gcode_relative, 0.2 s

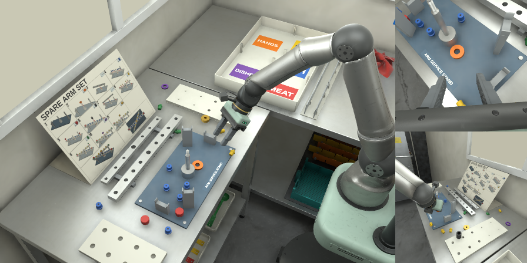R 536 59 95, 29 51 -81, 77 -62 -12, 50. Camera 181 891 1089, 32 -60 -73, -88 -48 0

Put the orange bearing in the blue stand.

G91 G1 X15.9 Y33.4 Z-28.2 A1.7 B-5.6 C4.5 S50.1
